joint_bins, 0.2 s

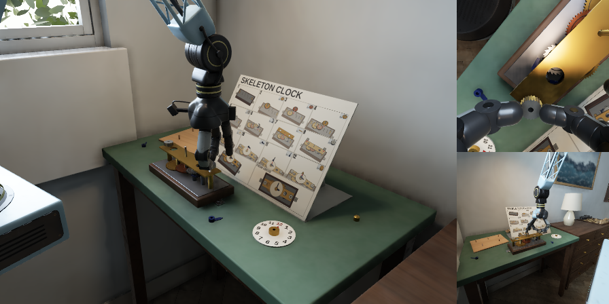R joints 7 21 -9 125 5 35 -44, 557 -130 101, 0 0 -100, 91 42 0, 17, tips 0 -23 158, 30 94 176, 0 17 160, -30 95 176. Torso joints 459. Base. Camera -81 -659 494, 74 54 -40, 59 -80 0

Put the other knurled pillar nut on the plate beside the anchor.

128 129 128 128 128 126 128 5 128 128 128 128 128 128 128 128 128 128 128 128 128 128 128 128
